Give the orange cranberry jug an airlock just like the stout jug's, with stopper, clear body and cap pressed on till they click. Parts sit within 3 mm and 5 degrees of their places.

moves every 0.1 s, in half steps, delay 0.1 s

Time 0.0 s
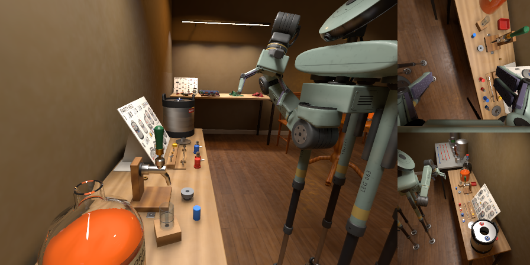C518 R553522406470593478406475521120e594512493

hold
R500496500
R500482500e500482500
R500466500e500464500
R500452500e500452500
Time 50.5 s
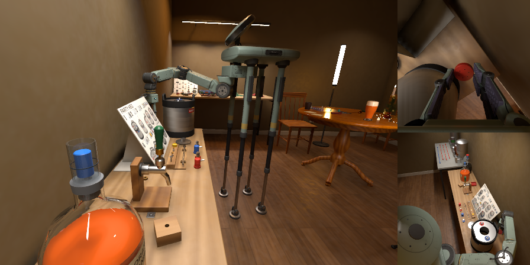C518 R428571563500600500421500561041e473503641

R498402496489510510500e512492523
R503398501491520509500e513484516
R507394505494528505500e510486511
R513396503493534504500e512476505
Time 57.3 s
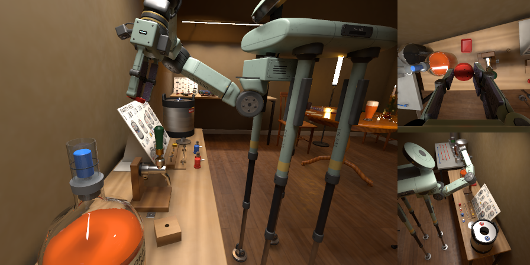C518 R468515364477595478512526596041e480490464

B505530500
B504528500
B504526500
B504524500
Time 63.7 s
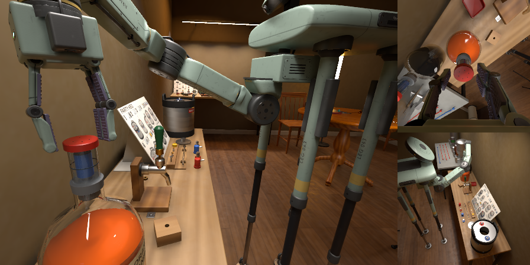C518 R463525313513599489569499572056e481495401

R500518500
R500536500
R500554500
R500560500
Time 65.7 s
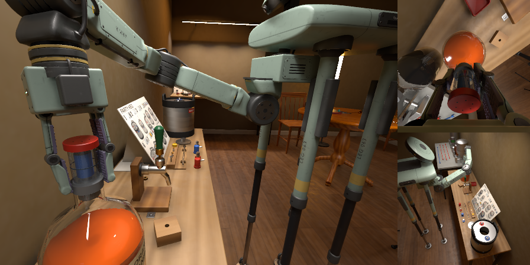C518 R463541313513598488569500572041e477502405

hold
R500498500
hold
R500496500
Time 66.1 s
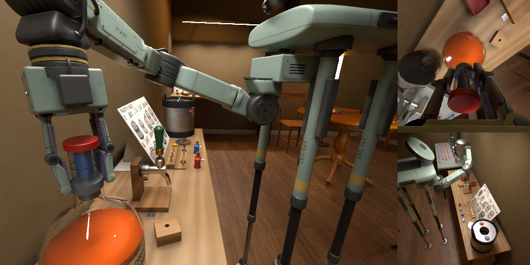C518 R463541313513598488569500572041e477502405

hold
hold
R500498500
R500500500500500500515
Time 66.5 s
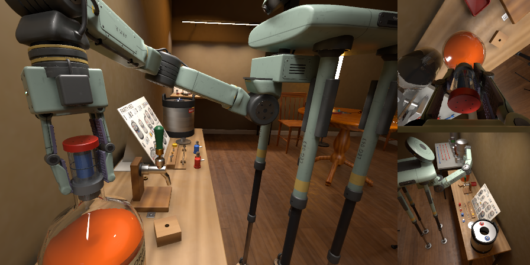C518 R463541313513599488569500572041e477502405

hold
hold
hold
hold
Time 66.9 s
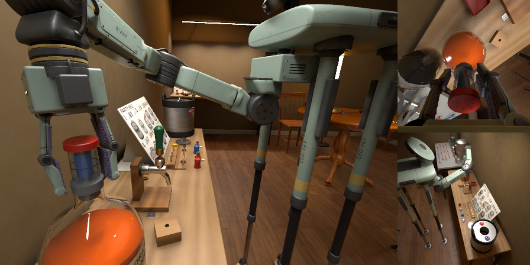C518 R463540313513598488569500572056e477502405

hold
R500496500500500500519
R500474500
R500448500
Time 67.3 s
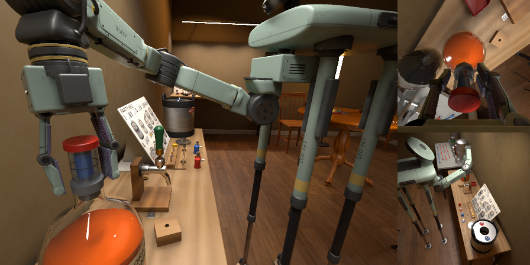C518 R463540313513598488569499572056e477502405

R500424500
R504414503
R510412511496502505500e516464501
R522424520491500509500
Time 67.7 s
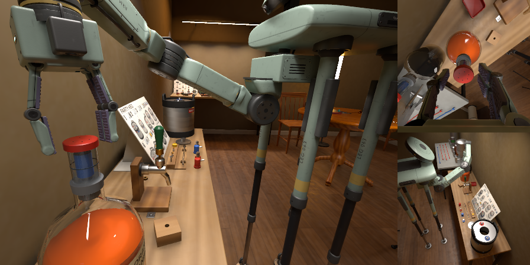C518 R464523313512598488569500572065e480495402

R533452535485500514500
R544478547479500520500e486498604
R550492553475500522500e480520611
R549494551476500519500e489520602
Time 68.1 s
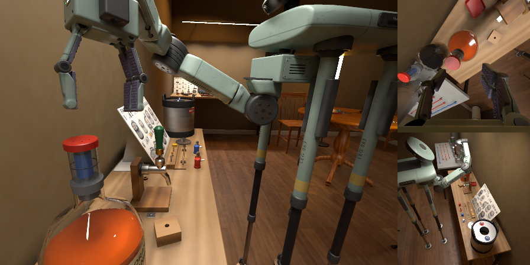C518 R472514321500597475568518571075e480491416

R545496544482500514500e499510581
R536496535487500509500
R519498520
hold
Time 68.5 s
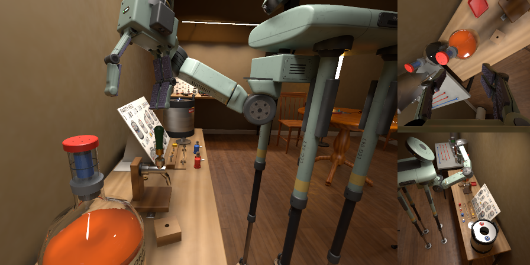C518 R480513330490592463566534567075e479493434

hold
hold
hold
hold
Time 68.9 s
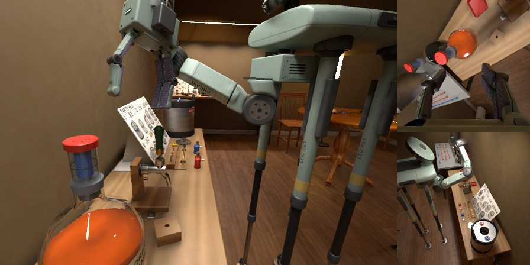C518 R480513330490592463566534567075e479493435

hold
hold
hold
hold
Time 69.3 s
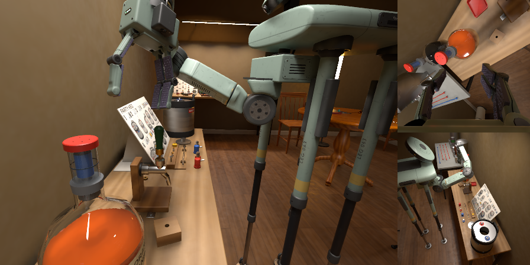C518 R480513330491592463566534567075e479494435

hold
hold
hold
hold
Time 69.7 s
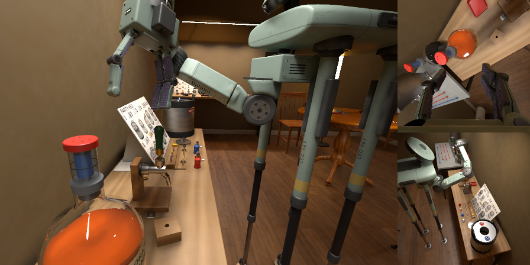C518 R480513330491592463566534567075e479494435

hold
hold
hold
hold
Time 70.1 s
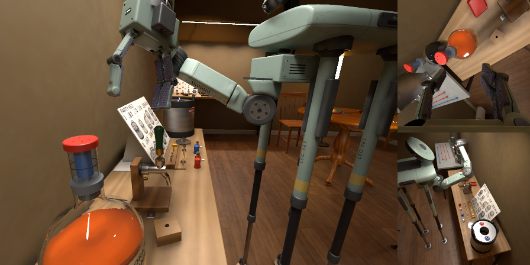C518 R480513330491592463566534567075e479494435

done
